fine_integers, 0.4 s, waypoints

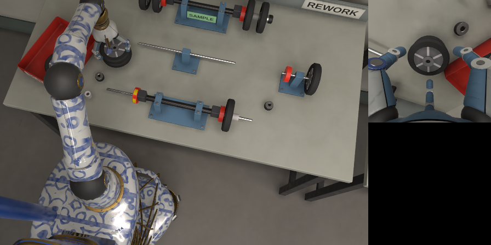R 579 81 103, 1 -5 -100, 4 100 -5, 104, tips 0 -61 147, 53 30 147, -51 30 146. Base. Camera -40 -314 1293, 30 6 -95, 19 -98 0
57930,8104,10289,609,31309,-815,10408,0,-6051,14653,5259,3025,14681,-5092,2968,14645,0,0,0

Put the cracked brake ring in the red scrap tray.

53813,8324,11289,564,30968,-5393,8514,0,-5109,14656,4257,2424,14682,-4165,2387,14646,-3,-4,0
